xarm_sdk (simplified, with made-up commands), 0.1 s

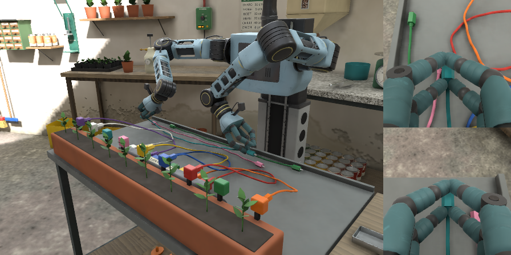R 376 -439 66, 2 -76 -65, -100 -2 -1, 0, tips 19 -1 130, 19 7 132, -19 9 131, -19 -7 131. L 366 143 66, 3 76 -65, 100 -3 1, 0, tips 19 2 130, 19 -6 131, -19 -7 131, -19 9 131. Base. Camera 1146 689 478, -65 -68 -34, -72 70 -3
right.set_servo_cartesian([375.8, -439.2, 66.4, -179.6, -49.8, -89.4])
right.set_gripper_position(0)
right.move_thumb(18.6, -1.5, 130.1)
right.move_index(18.6, 6.8, 132.3)
right.move_middle(-18.6, 8.9, 130.8)
right.move_ring(-18.6, -7.1, 131.3)
left.set_servo_cartesian([366.5, 143.3, 66.1, 179.4, -49.7, 88.4])
left.set_gripper_position(0)
left.move_thumb(18.6, 2.4, 129.9)
left.move_index(18.6, -6.1, 131.3)
left.move_middle(-18.6, -6.9, 131.1)
left.move_ring(-18.6, 9.2, 131.0)
base.move(0.0, 0.0, 0.0)

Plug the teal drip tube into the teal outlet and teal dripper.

right.set_servo_cartesian([350.5, -438.7, 95.4, -179.6, -49.7, -82.8])
right.move_thumb(18.6, 31.9, 101.5)
right.move_index(18.6, -41.2, 80.4)
right.move_middle(-18.6, -38.2, 84.0)
right.move_ring(-18.6, 39.8, 81.3)
left.set_servo_cartesian([340.8, 141.7, 94.7, 180.3, -49.8, 81.8])
left.move_thumb(18.6, -31.7, 101.3)
left.move_index(18.6, 40.6, 81.5)
left.move_middle(-18.6, 39.3, 82.4)
left.move_ring(-18.6, -37.2, 84.2)
base.move(-0.1, 0.0, 0.0)
